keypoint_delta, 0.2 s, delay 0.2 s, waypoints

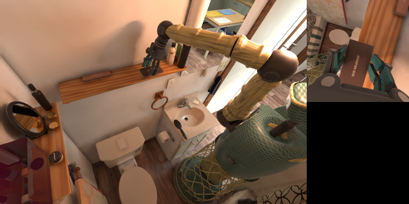R 31 545 685, -28 95 -13, -46 -1 89, 69. Camera 1720, 8 78 62, 99 -10 0

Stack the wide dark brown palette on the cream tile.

R492520397483499511510501502
